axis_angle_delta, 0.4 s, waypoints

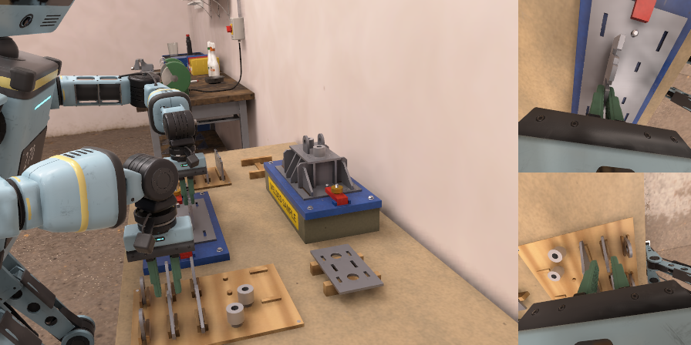R 383 -432 93, 0 0 -100, -100 1 0, 23. L 457 2 76, 0 0 -100, -100 1 0, 6. Base. Camera 411 -1134 536, 20 92 -33, 97 -24 -7

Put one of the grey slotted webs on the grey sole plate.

right position: 0.0 0.0 0.0
left position: -0.1 0.0 -0.1; rotation: -0.93 -0.28 -0.21 0.1; gripper: 0.0
base: 0.0 0.0 0.0
